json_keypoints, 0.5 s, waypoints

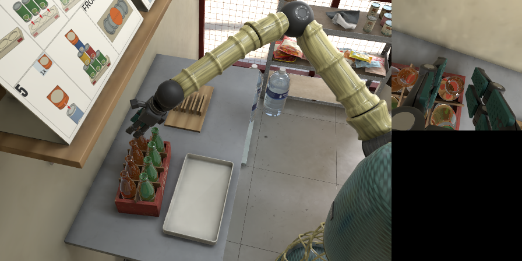R 910 -70 210, 58 7 -81, 11 -99 0, 42. Camera 468 631 1167, 19 -60 -77, -95 -30 0
{"arm": {"points": [840.0, -77.6, 307.1, 906.7, -38.8, 210.2, 913.3, -100.6, 209.9]}}

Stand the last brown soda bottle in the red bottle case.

{"arm": {"points": [809.8, -83.3, 365.1, 875.6, -36.4, 268.1, 884.0, -114.4, 267.8]}}
